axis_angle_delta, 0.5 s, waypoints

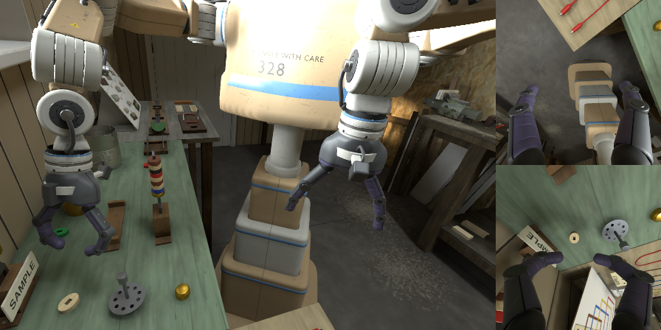R 538 -297 102, 26 2 -97, -5 100 1, 43, tips 0 -30 130, 0 29 130. L 392 117 189, 0 0 -100, 0 -100 0, 126, tips 0 75 146, 0 -74 147. Base. Camera 754 37 454, -86 -18 -48, -25 97 8

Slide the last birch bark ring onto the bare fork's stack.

right position: 3.8 -1.0 -9.1; rotation: 0.01 -0.80 -0.60 6.0; gripper: 4.3; thumb: 0.0 0.0 -0.1; index: 0.0 0.0 0.0
left position: 0.0 0.0 0.0; rotation: -0.99 0.09 0.06 0.1
base: 0.0 0.0 0.0
